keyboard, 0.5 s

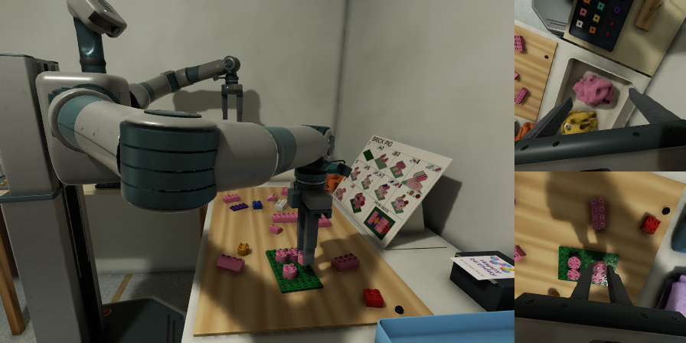R 116 360 561, 0 100 0, 20 0 -98, 30. L -126 137 1429, 0 100 0, -59 0 81, 128. Base. Camera 429, 0 28 96, 100 -2 0

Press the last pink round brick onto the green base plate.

R> d1 f12 x12
